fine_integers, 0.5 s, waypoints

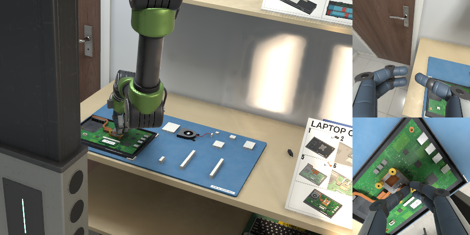R 445 71 898, -4 -4 -100, -61 -79 5, 0, tips 0 -10 145, 12 6 145, -12 9 147. L 461 371 1152, 71 15 -68, 18 -98 -2, 12, tips 0 15 129, 12 -14 130, -12 -14 131. Base. Camera -997 -737 1854, 82 33 -47, 41 -91 7
44549,7122,89820,29224,-10055,-312,41,0,-1019,14522,1151,568,14484,-1152,898,14693,46120,37133,115153,-27915,-2413,-12038,1249,0,1522,12928,1152,-1439,13012,-1152,-1434,13050,0,0,0

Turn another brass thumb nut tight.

44560,7115,89755,28814,-11337,-191,330,0,-1264,14497,1151,691,14583,-1152,1103,14682,46143,37137,115135,-27997,-2349,-11807,1252,0,1453,12909,1152,-1449,13005,-1151,-1374,13036,33,-18,-4
